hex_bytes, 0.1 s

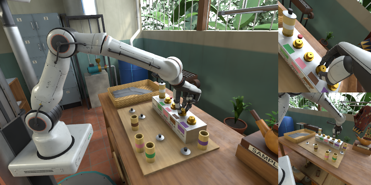R 206 432 697, -1 100 1, 79 0 61, 23, tips 22 42 176, 34 86 179, 9 86 177, -14 61 79, -31 59 72. Base. Camera 568, -3 42 91, 100 7 0

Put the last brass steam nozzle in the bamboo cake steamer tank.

7FC7FA80D80D7EC92DF12800800800800800800800800800800800800800800800800800800
